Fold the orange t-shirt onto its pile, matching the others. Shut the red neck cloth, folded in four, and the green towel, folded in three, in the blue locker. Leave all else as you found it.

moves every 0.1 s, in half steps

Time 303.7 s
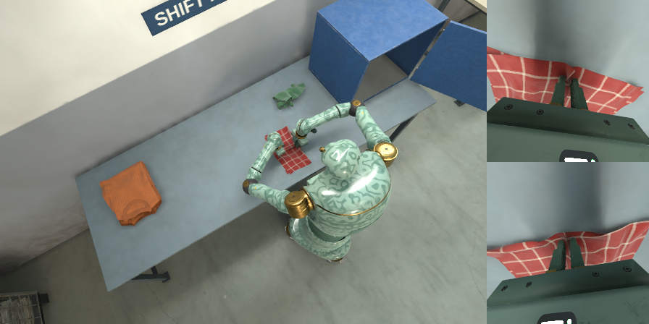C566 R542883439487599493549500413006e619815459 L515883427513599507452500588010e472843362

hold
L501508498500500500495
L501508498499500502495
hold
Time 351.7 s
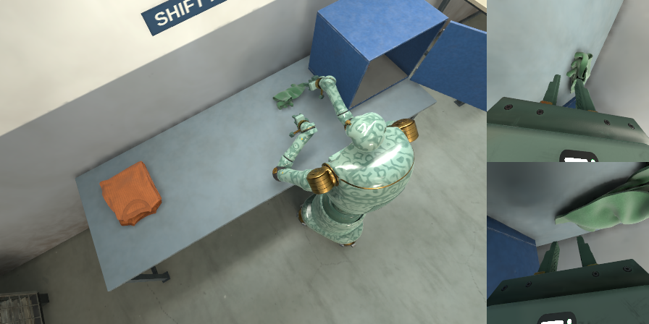C566 R566865545454566560417492445035e622850451 L541858474473562574470422555029e514855383

R501494498
hold
hold
hold
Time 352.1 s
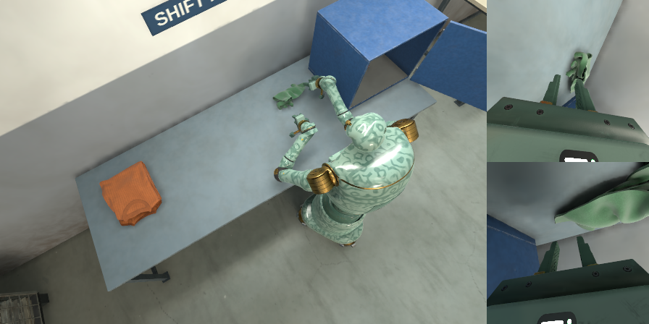C566 R566864545454566560417493445035e622850451 L541857474473562574470422555029e516856382

R496508514
R491516529
R487526538
R485536537
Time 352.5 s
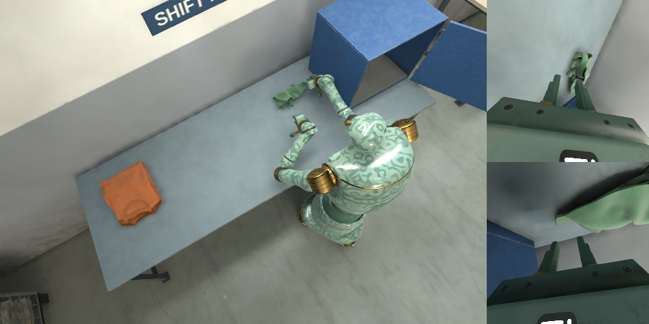C566 R564868550454566560417493445035e623847455 L541857474473562574470422555029e516856382

R488544532
R490546522
R496544514
R498538505
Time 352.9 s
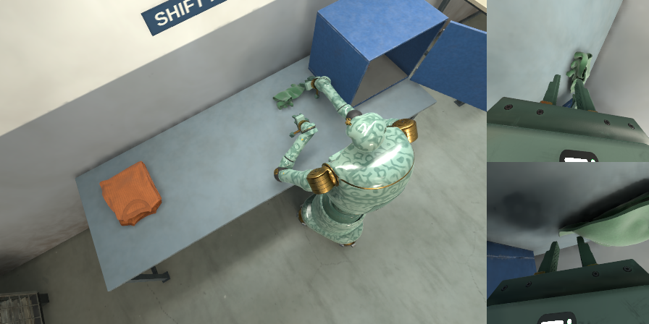C566 R562879556454566560417493445035e624843460 L541858474473562574470422555029e516856382

R499522502
hold
hold
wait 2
R500502500
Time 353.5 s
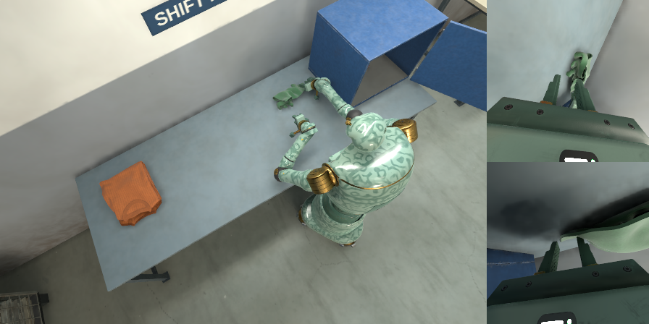C566 R562881556454566560417493445035e625843461 L541857474473562574470422555029e516856382

R500504500
R501506498
R501506498
R501506498
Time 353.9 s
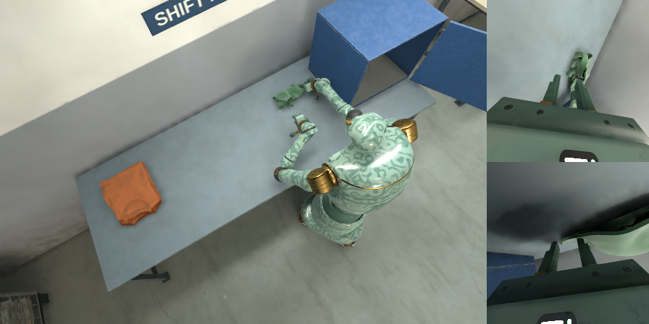C566 R562882556454566560417493445035e625843461 L541858474473562574470422555029e516856382

R500504500
R500506500
R500508500
hold
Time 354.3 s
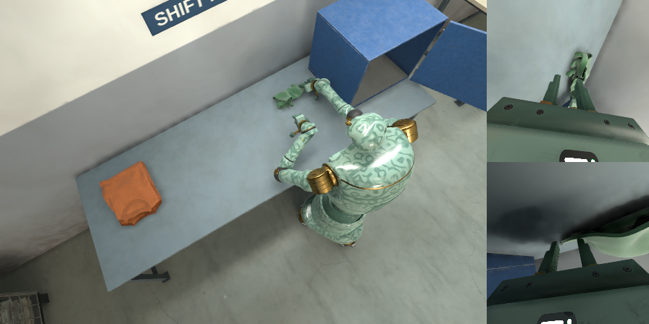C566 R562883556454565560417493445035e625843461 L541857474473562574470422555029e516856382

hold
hold
R501508498498500499496
R499508497
R495508496499500497494
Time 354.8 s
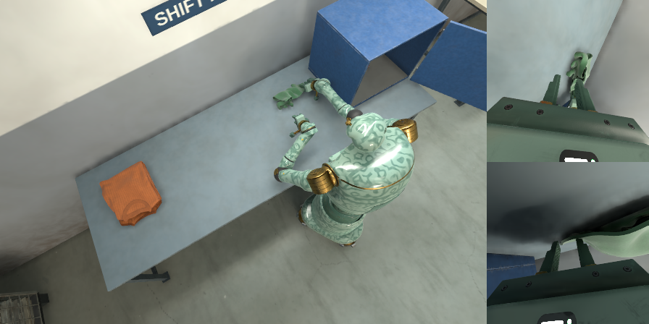C566 R562883556454565560417493445031e625843461 L541857474473562574470422555029e516856382

R494508495 L500498500
R495508496498500499495
R495508496
R496508494498500499495
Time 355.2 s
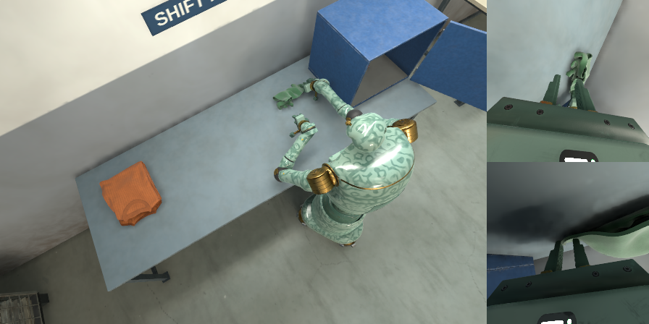C566 R561883555454565560417493445020e624843461 L541857474473562574470422555029e516856382

R494508493
R495508496498498499495
R494508495
R496508494499500497496
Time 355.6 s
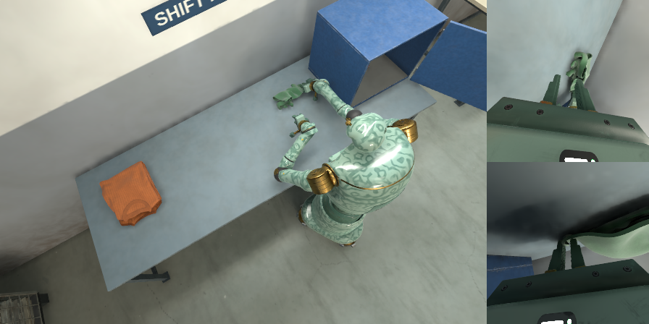C566 R560882555454565560417492445011e624842461 L541857474473562574470422555029e516856382

R494508493
R494510493
R494508493
hold
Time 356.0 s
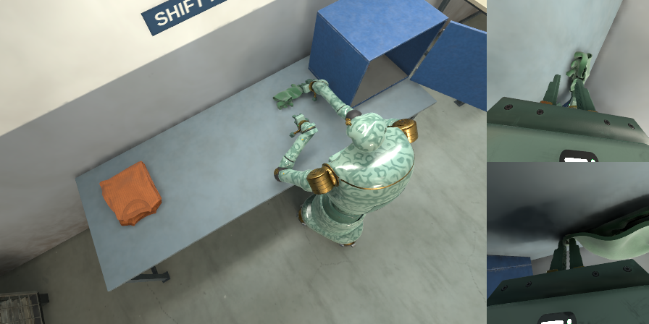C566 R559882554455565561417493445008e623843460 L541857474473562574470422555029e516856382

R495508496
R497508497
hold
hold
hold
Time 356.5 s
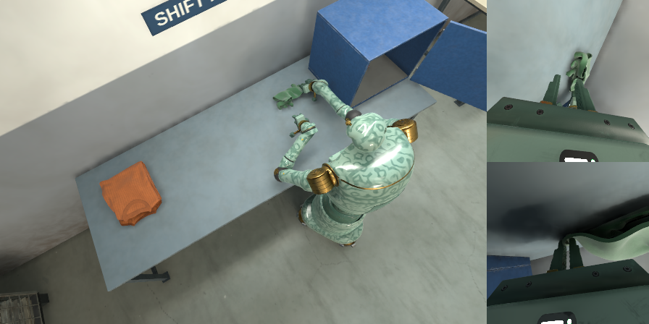C566 R559882554455565561417493445008e623842460 L541857474473562574470422555029e516856382

R498496495
R499480493497500501500
R499462488
R501450487498498499495
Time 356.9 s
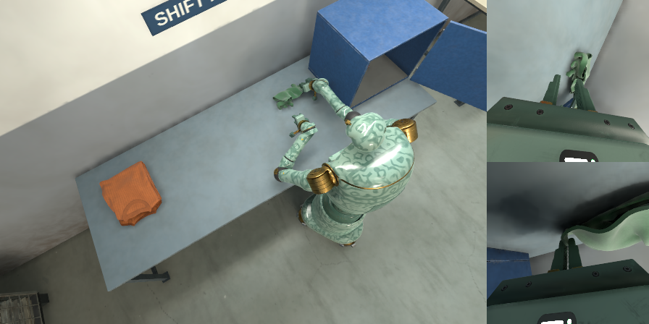C566 R558877552454566560417492445005e623844458 L541857474473562574470422555029e516856382

R505448485
R505448485500500500500
R505458485
R506466487
